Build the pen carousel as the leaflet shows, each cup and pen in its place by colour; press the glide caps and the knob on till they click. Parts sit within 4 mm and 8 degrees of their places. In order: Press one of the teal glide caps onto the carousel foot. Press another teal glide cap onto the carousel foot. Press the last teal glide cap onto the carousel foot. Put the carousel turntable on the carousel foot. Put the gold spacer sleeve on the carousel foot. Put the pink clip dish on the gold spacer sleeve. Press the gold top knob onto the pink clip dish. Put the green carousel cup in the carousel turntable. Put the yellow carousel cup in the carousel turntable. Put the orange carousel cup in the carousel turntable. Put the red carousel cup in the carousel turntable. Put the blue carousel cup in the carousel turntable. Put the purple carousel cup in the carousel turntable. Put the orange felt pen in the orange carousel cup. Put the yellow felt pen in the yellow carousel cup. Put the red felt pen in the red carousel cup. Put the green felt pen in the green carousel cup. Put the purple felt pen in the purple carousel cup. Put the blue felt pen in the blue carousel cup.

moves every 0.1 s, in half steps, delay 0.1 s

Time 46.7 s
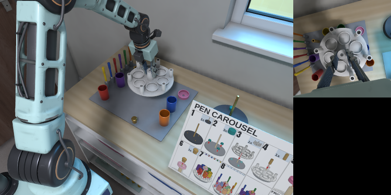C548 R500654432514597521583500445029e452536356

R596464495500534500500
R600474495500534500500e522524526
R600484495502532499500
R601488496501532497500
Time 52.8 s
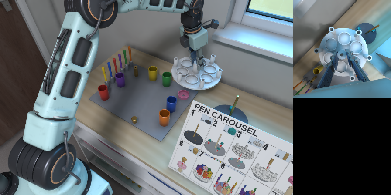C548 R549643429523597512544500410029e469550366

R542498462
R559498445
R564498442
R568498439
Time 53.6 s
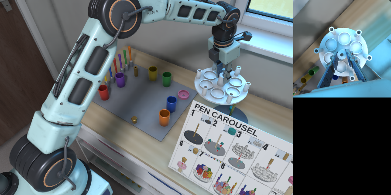C548 R573644407523597511544500410029e483551358

R551502453
R543502461
R535502469
R524500479
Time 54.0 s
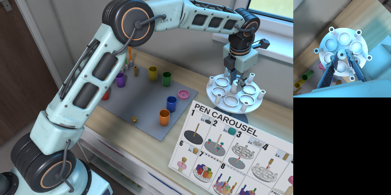C548 R584645398523597511544500410029e489554355

R513500487
R504502495
R502506499
R500510500
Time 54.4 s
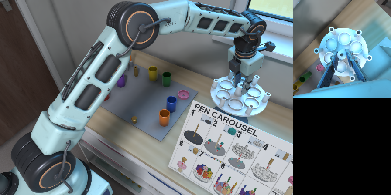C548 R586646396523597511544500410029e492556354

R500512500
R500510500
R500514500
hold
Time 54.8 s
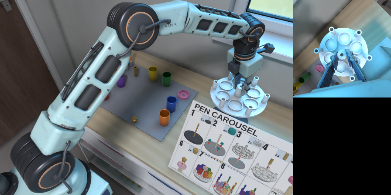C548 R586647396524596512544500410029e492556354

hold
R500504500
R500494500
R500486500
R500476500
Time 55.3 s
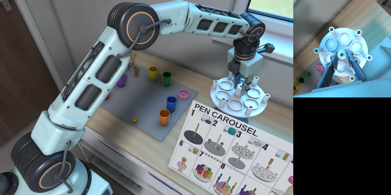C548 R586647396523597511544500410029e492556354

hold
R499492498
hold
hold
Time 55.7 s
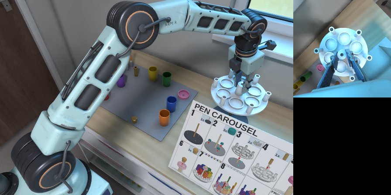C548 R586644396523597511544500410029e492555354

hold
hold
R488484511
R473472524
R452474543
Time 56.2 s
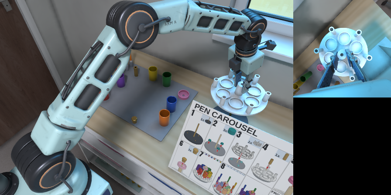C548 R586644396523597511544500410029e491555354

R436488556
R427500564
R426504565
R426506565
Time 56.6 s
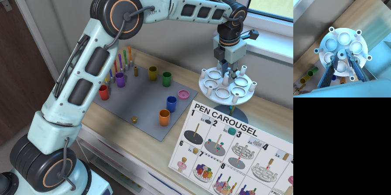C548 R573641408524597511544500410029e482551358

R427506564501500502500
R431504562
R435504557
R445504547
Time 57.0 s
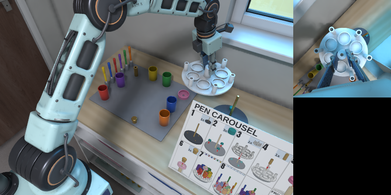C548 R557642421523597511544500410029e474550363

R462502533
R483500514
R495498503
hold
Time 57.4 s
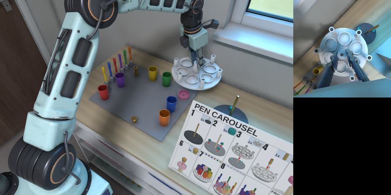C548 R549643429523597511544500410029e469550366

hold
R516496484
R535496469
R552498455e522500490
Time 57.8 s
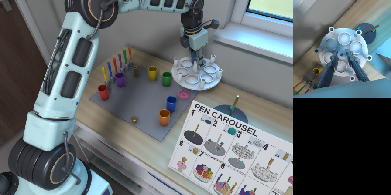C548 R550643428523597511544500410029e470550365

R556498450
R557498449
R561498444
R560500447
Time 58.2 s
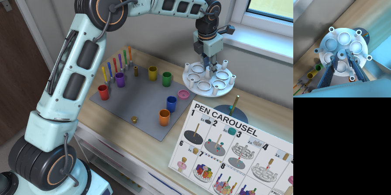C548 R562643418523597512544500410029e476550362

R559502445
R556502450
R550500456
R545502460
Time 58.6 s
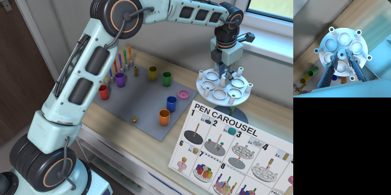C548 R575644406523597512544500410029e484552358

R540502463
R533502470
R527500476
R518500483499500498500
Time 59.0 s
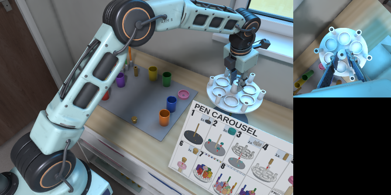C548 R584645398523597512544501410029e490554355

R509500489
R504502495
R502508499
R500512500
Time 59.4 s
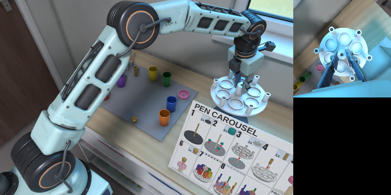C548 R586646396523597511544500410029e492555354

R500510500
R499510498
R500514500
hold
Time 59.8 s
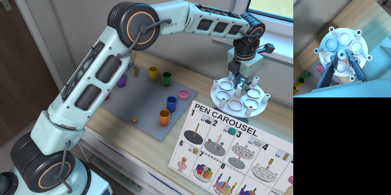C548 R586647396524596512544500410029e492556354

hold
R500504500
R500494500
R499486498
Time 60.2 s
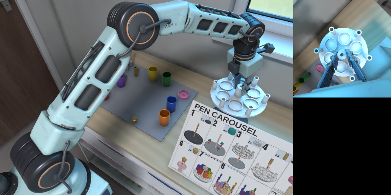C548 R586647396524596511544500410029e492556354

R499476498
R500480500
hold
hold
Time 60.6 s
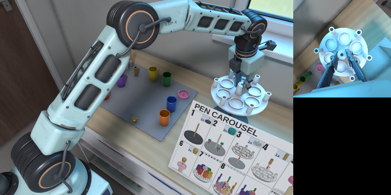C548 R586644396523597511544500410029e492555354

hold
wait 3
R497498499
hold
hold
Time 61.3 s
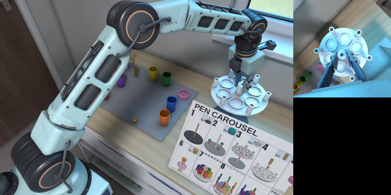C548 R586644396523597511544500410029e492555354

hold
R488484511
R473472524
R452474543
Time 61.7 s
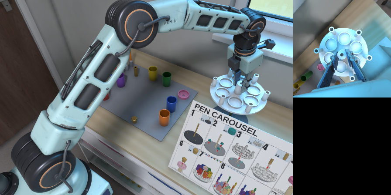C548 R585643397523597511544500410029e491554354

R436488556
R427500564
R426502565
R427506564
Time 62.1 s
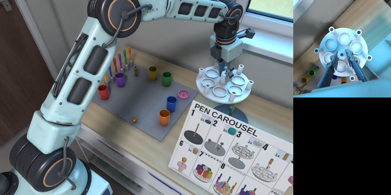C548 R569641411524596511544499410029e480550359

R427506564501500502500
R427504564e456500528
R433504558
R445504547
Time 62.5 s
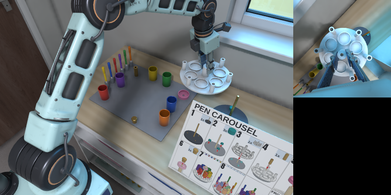C548 R555643423523597511544500410029e473550363

R464502532
R483500514
R495498503
hold
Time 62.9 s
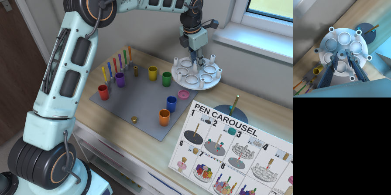C548 R549643429523597511544500410029e469550366

hold
R516498484
R536498468
R552498455
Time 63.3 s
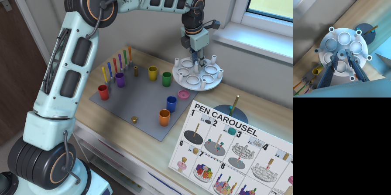C548 R551643427523597511544500410029e469550366

R554498451
R558498446
R561498444
R562500446
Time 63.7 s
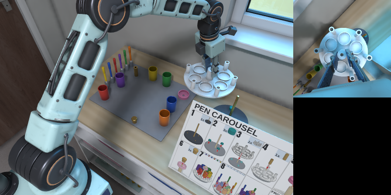C548 R563643416523597512544500410029e476550362

R559502448
R554502451
R551500453
R547500458
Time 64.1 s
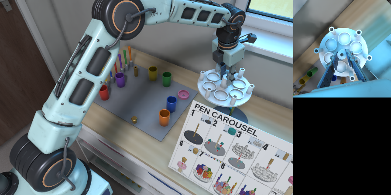C548 R576644405523597512544500410029e484552358

R543502464
R533502470
R524500479
R518498483
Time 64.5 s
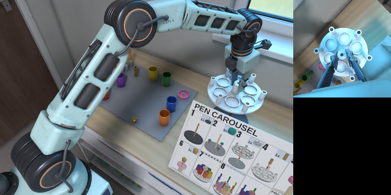C548 R584645398523597512544500410029e491554354

R510500490499500498500
R504504495
R501508497
R500510500
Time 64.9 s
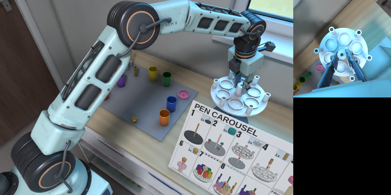C548 R586646396523597511544500410029e492555354

R500510500
R498510501
R498514501
hold
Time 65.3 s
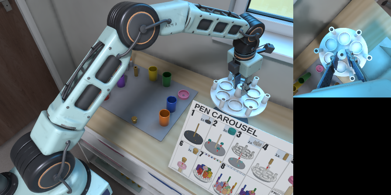C548 R586647396524596511544500410029e492556354

R500514500
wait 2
R500502500
R500492500
R502490499
R504490499
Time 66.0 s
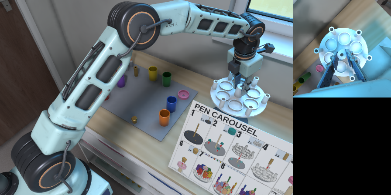C548 R586647396523597511544500410029e492556354

R504496499
R502502499
R500506500
R500508500
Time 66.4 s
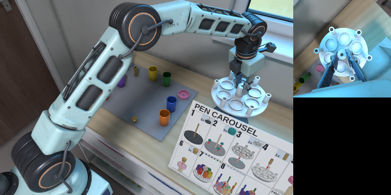C548 R587647396523597511544500410029e493556354

R498508501
R499508498
R499504498
hold
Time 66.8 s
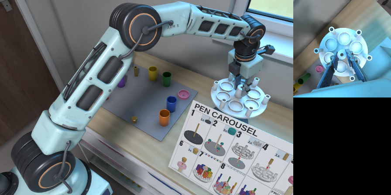C548 R587649396524596511544500410029e493556354

hold
R499510498
R499524498
R499542498
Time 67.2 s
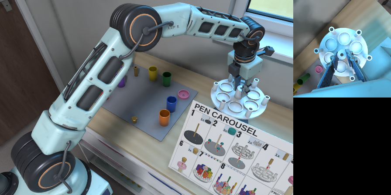C548 R587652396524596512544500410029e494557354

R497552499
R497558499
R497562499
R497566499e513532515
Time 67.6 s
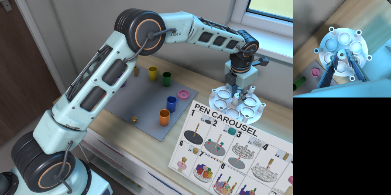C548 R587662396524596511544500410029e495560356

R498568501e513534515
R498562501e512530511
R498554501e513526508
R497540499e512520507
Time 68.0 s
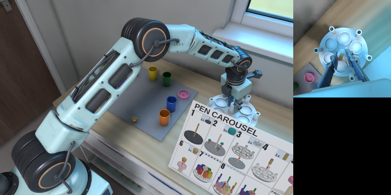C548 R587677396524597511544499410029e498567358

R497528499e508516504
R498514501e505510504
hold
hold
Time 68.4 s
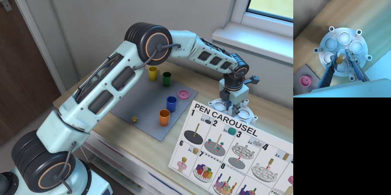C548 R587682396524597511544500410029e500571359

hold
R498498501
R498500501501500502510
R498502501501500502509
R500502500500500500500
hold
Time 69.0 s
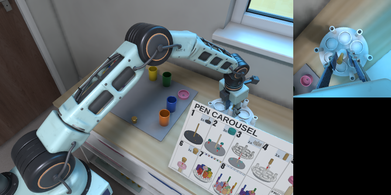C548 R587682396523597512544500410038e500571359

R499494498
R499470498
R500442500
R500414500500496500500
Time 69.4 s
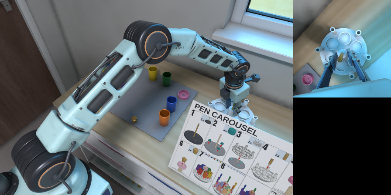C548 R587678396523597512544500410038e499569359

R500396500500492500500
R497390499500492500500
R495390503498490501500
R485394513498490501500
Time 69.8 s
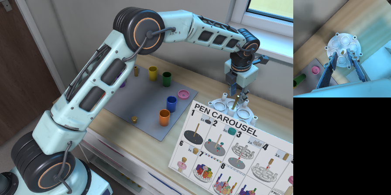C548 R586656396523596513549500413038e495559355

R471400522500490500500
R450418537500488500500
R432444549498486501500
R420478560498486501500
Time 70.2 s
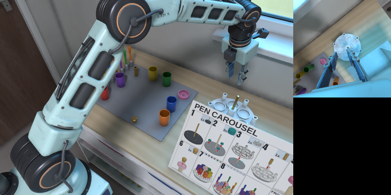C548 R578636402522596515556500417038e488550352

R414502566501486502500
R414522566501486502500
R415534563500486500497e456492525
R415540563500486500497
